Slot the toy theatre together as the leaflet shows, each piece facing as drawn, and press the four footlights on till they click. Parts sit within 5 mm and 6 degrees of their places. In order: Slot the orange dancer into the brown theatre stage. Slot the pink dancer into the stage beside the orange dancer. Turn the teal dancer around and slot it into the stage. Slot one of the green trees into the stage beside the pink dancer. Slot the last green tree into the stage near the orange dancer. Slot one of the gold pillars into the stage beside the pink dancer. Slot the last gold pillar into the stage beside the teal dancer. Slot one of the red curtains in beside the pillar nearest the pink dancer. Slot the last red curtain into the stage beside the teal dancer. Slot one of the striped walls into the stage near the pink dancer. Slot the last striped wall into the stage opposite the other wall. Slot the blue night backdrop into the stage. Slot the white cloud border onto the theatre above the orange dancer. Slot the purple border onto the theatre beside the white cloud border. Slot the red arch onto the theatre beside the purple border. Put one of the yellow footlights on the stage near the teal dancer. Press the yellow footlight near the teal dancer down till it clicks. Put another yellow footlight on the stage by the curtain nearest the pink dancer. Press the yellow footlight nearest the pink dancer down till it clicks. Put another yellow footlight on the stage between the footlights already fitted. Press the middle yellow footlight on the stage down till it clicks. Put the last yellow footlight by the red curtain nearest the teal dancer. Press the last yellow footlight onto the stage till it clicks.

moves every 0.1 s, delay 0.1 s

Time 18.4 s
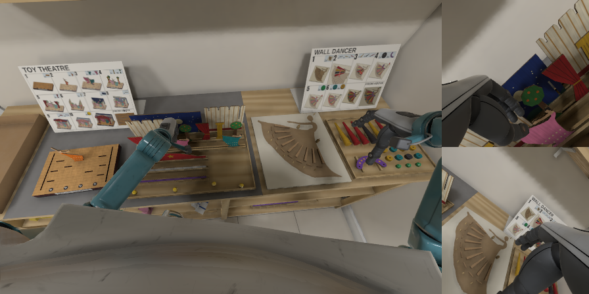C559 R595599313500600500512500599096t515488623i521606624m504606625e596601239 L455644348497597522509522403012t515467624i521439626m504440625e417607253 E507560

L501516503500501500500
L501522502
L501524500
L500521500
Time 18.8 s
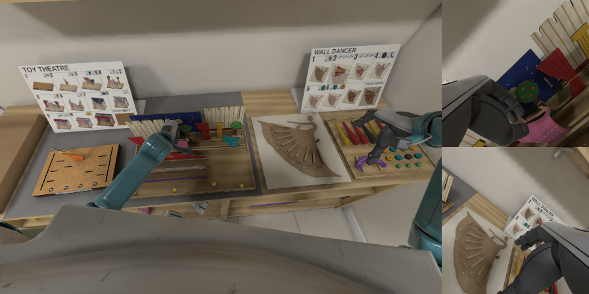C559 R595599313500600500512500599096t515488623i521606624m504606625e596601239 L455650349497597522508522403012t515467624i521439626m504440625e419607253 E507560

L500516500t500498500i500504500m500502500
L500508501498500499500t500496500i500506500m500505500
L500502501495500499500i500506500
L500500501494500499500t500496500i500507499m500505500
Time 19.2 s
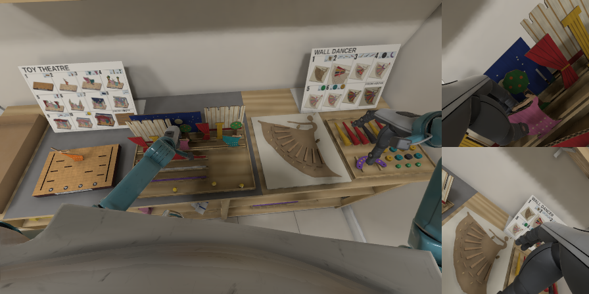C559 R595599313500600500512500599096t515488623i521606624m504606625e596601239 L455657349498598521508521403008t515466624i521442626m504441625e420608252 E507560

L500500500494500500500t500496500m500505500
L500500501494500500500t500496500i500503500m500505500
L500499501495500499500t501497499i500503499m500500499
L500493500497500499500t501490496i499508497m500502498
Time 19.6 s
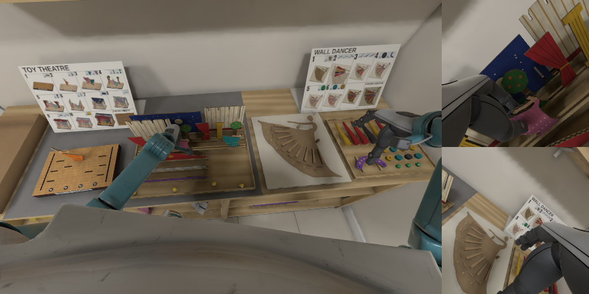C559 R595599313500600500512500599096t515488623i521606624m504606625e596601239 L455656349499599512508512401001t515463625i521447626m504446626e420607256 E507560

L500485500t502484493i499512494m500504496
L500479500t502484493m500505497e493497504
L499476500t502484494i499513495m500506498
L500470500i498512495
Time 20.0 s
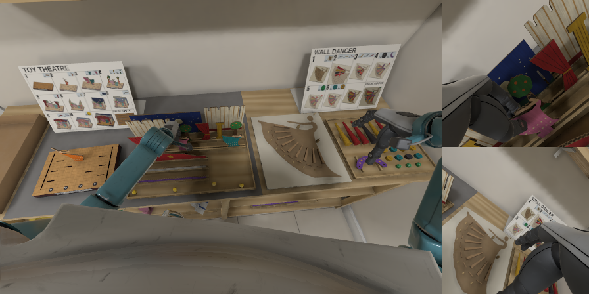C559 R595599313500600500512500599096t515488623i521606624m504606625e596601239 L455651349499600510509510401000t515461623i522448625m504446624e418606258 E507560

L500464500
L500462500t502483494
L500463501
L500469500
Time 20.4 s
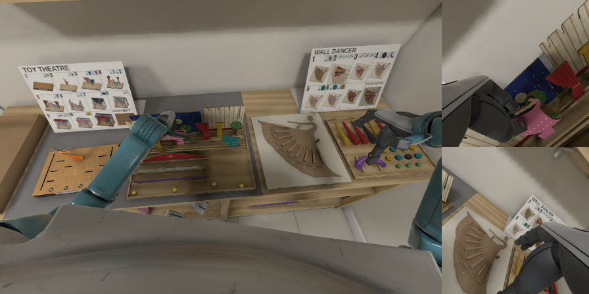C559 R595599313500600500512500599096t515488623i521606624m504606625e596601239 L455636349500599510509510401000t515462624i520448625m504447625e416605261 E507560

L500477500
L500488500
hold
hold
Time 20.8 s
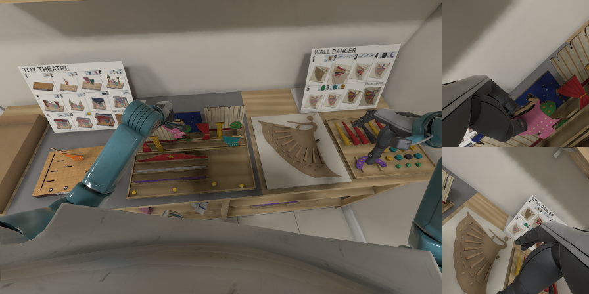C559 R595599313500600500512500599096t515488623i521606624m504606625e596601239 L455626349500600510509510401000t515461624i520448625m504447625e416604264 E507560

hold
L490494499
L479487496
L467481493
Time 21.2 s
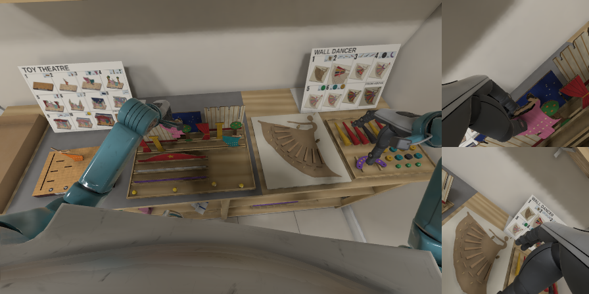C559 R595599313500600500512500599096t515488623i521606624m504606625e595601239 L452624349499600510509510401000t515461624i520448625m504447625e415604264 E507560

L459479492500499500500
L454485492
L451495491499499501500
L449502491
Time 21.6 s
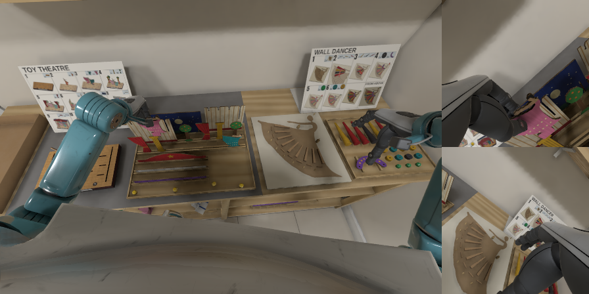C559 R595599313500600500512500599096t515488623i521606624m504606625e596601239 L434617345499599510509510401000t515461624i520448625m504447625e403599259 E507560

L449506490e469483472
L450509490500499500500e473482471
L450510491t501484494
L450510491500499501500
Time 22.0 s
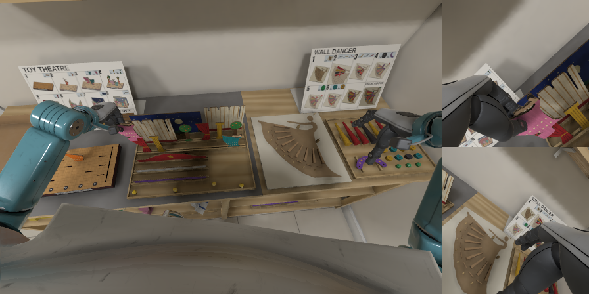C559 R595599313500600500512500599096t515488623i521606624m504606625e596601239 L412620341499600510510510401000t515461624i520448625m504447625e390592248 E507560

L450510490500499501500
L449510491
L449510491501499500500
L450510490
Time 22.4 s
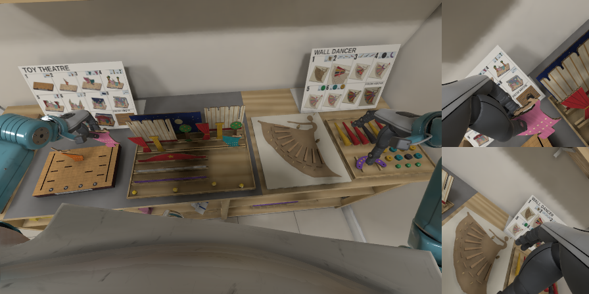C559 R595599313500600500512500599096t515488623i521606624m504606625e596601239 L390625337498600510511510401000t515461624i520448625m504447625e383585238 E507560

L450510490500499501500
L450510491
L450510491500499501500
L450510491
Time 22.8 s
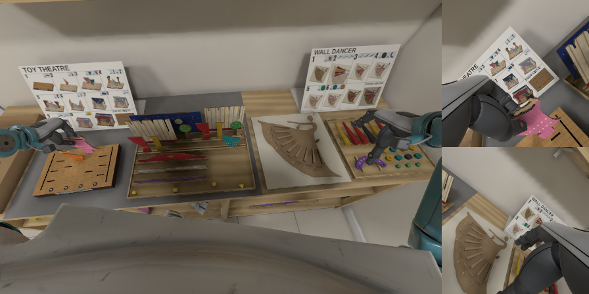C559 R595599313500600500512500599096t515488623i521606624m504606625e595601239 L368629333498599510512510401000t515461624i520448625m504447625e379579233 E507560

L449509490500499500500
L449509490500498500500
L451511491
L459518493
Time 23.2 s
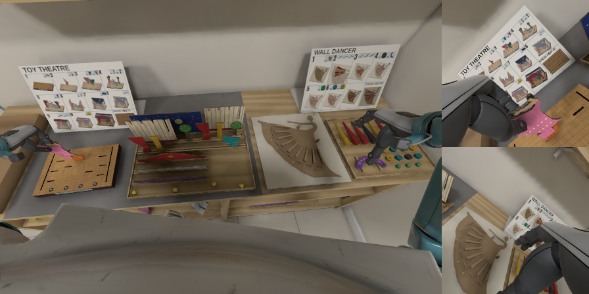C559 R595599313500600500512500599096t515488623i521606624m504606625e596601239 L346633329498599510514510402000t515461624i520448625m504447625e375574235 E507560

L469525494500500501500
L482526496
L493522498
L499513500
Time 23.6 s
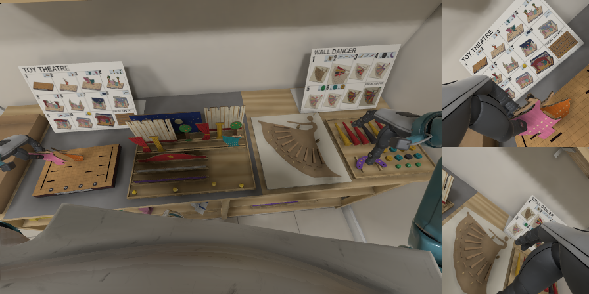C559 R595599313500600500512500599096t515488623i521606624m504606625e596601239 L335643327498599510514511402000t515461624i520448625m504447625e377577242 E507560

L500505500
hold
hold
L501505502
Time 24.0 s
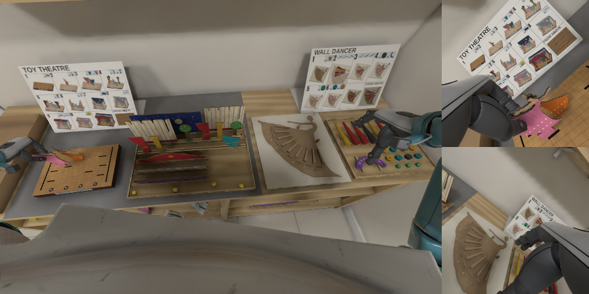C559 R595599313500600500512500599096t515488623i521606624m504606625e596601239 L335645327497599510514511402000t515461624i520448625m504447625e378578244 E507560

L502509504
L502511504
L500510501
L500510500
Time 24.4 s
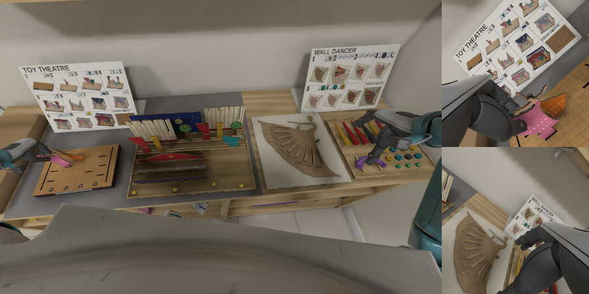C559 R595599313500600500512500599096t515488623i521606624m504606625e596601239 L335649328497599510514510402000t515461624i520448625m504447625e379580246 E507560

L500511500
L500513500500499500500
L500513500500498501500
L500508500
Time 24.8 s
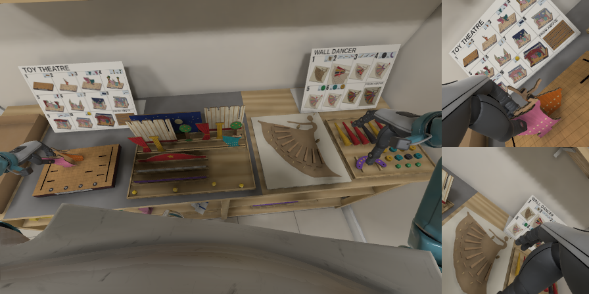C559 R595599313500600500512500599096t515488623i521606624m504606625e596601239 L335654328497599510515511402000t515461624i520448625m504447625e381582249 E507560

hold
L501501499
hold
hold
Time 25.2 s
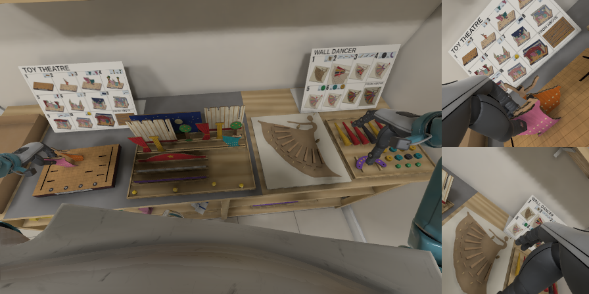C559 R595599313500600500512500599096t515488623i521606624m504606625e595601239 L335655328496599510516511402000t514461624i520448625m504447625e382583250 E507560

L500502500t500488496i500509497m500504498
Lt500496499i500503499m500501499
Lt500501500i500499500m500499500
L500501500500500499500t500501500m500499500
